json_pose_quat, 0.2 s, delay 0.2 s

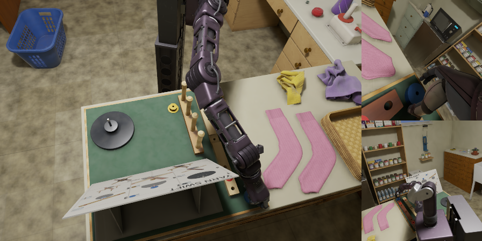R 327 -721 882, 0 0 -100, 74 -67 0, 58, tips 13 4 105, 20 76 106, 5 75 105, -8 33 55, -18 33 50. Base. Camera 85 -956 1678, -6 51 -86, 98 19 4
{"arm": {"position": [0.327, -0.721, 0.882], "rotation": [0.001, 0.914, 0.405, 0.000], "gripper": 0.058, "thumb": [0.013, 0.004, 0.105], "index": [0.020, 0.076, 0.106], "middle": [0.005, 0.075, 0.105], "ring": [-0.008, 0.033, 0.055], "little": [-0.018, 0.033, 0.050]}, "base": [0.000, 0.000, 0.000]}

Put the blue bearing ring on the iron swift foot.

{"arm": {"position": [0.327, -0.721, 0.867], "rotation": [0.000, 0.915, 0.403, -0.001], "gripper": 0.060, "thumb": [0.013, 0.003, 0.105], "index": [0.020, 0.076, 0.105], "ring": [-0.008, 0.034, 0.056]}}
